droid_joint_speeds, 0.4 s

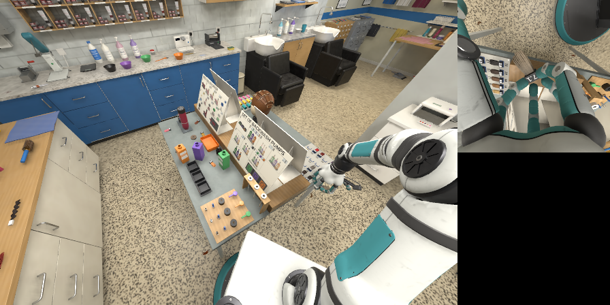R joints 5 23 115 0 42 -110, 533 -44 214, 0 0 -100, -25 97 0, 93, tips 0 -119 127, 16 -3 143, 13 18 147, -14 18 146, -18 -4 144. Torso joints 762. Base. Head 25 50. Camera 12 220 904, 58 27 -77, 42 -91 0

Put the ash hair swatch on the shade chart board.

[0.00, -0.01, 0.01, 0.00, 0.00, 0.00, 0.41, 0.000, 0.000, 0.000, 0.000, 0.000, 0.000, 0.000, 0.000, 0.000, 0.000, 0.000, 0.000, 0.000, 0.000, 0.000, 0.000, 0.194, -0.097, 0.000, 0.00, 0.00]
